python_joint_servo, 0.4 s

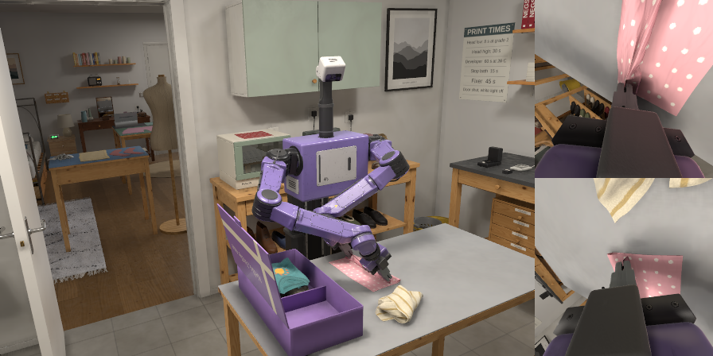R joints 73 39 82 94 -67 -54 59, 494 -41 30, 0 55 -84, 0 -84 -55, 2. L joints 92 -20 59 90 -42 -109 141, 269 -43 30, 0 55 -84, -1 -84 -55, 2. Torso joints 812. Base. Camera 1524 -966 786, -87 40 -27, 43 90 -5
right.servo_j([1.271, 0.686, 1.433, 1.635, -1.164, -0.940, 1.032])
right.gripper.move(0.002)
left.servo_j([1.606, -0.356, 1.022, 1.567, -0.738, -1.902, 2.455])
left.gripper.move(0.002)
torso.move(0.812)
base.move(0.000, 0.000, 0.000)

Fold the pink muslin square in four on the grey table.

right.servo_j([1.269, 0.682, 1.438, 1.636, -1.161, -0.932, 1.030])
right.gripper.move(0.000)
left.servo_j([1.600, -0.345, 1.032, 1.572, -0.728, -1.937, 2.474])
left.gripper.move(0.000)
torso.move(0.811)
